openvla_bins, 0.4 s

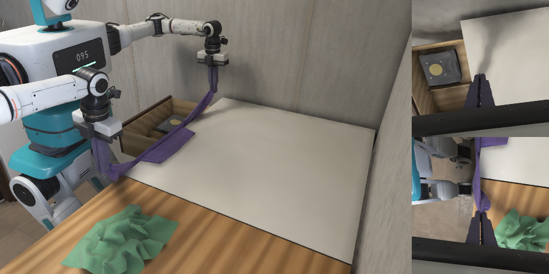R -289 84 862, -8 83 55, 87 33 -37, 4. L 34 -210 1357, 4 87 49, 87 22 -45, 3. Base. Camera 1417, -1 -86 -51

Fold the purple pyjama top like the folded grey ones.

146 141 124 122 133 120 3 147 145 124 130 126 130 0 128 128 128
